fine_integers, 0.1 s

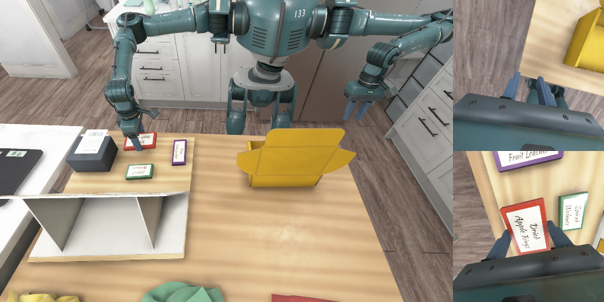R 447 -473 78, -1 -1 -100, 98 20 -1, 73. L 346 282 161, 15 1 -99, 9 -100 0, 34. Base. Camera 954 -128 660, -64 -4 -77, -7 100 2
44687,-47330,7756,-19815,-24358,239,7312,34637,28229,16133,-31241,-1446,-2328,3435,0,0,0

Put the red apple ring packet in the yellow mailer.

44718,-47362,11634,-19798,-24336,266,6313,34632,28235,16128,-31243,-1447,-2328,3434,-10,1,2
